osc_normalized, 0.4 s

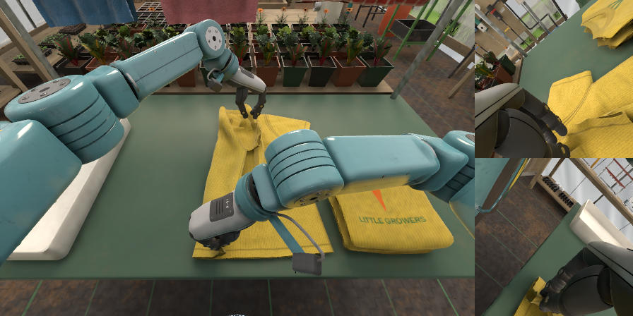R 316 33 60, 0 -1 -100, -1 100 -1, 0, tips 15 42 125, 21 50 126, 2 47 125. L 663 -36 77, 0 0 -100, -30 95 0, 9, tips 14 -35 124, 23 -60 127, 4 -59 126. Base. Head 0 50. Camera 199 0 435, 64 0 -77, 0 -100 0

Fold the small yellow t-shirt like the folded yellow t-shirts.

[0.000, 0.000, 0.000, 0.000, 0.000, 0.000, 1.00, 0.000, 0.000, 0.000, 0.000, 0.000, 0.000, 0.000, 0.000, 0.000, 0.076, 0.059, -0.083, 0.010, 0.004, -0.032, 0.21, 0.006, 0.024, 0.000, -0.013, -0.025, -0.010, 0.000, -0.032, -0.005, 0.000, 0.000, 0.000, 0.000, 0.000]
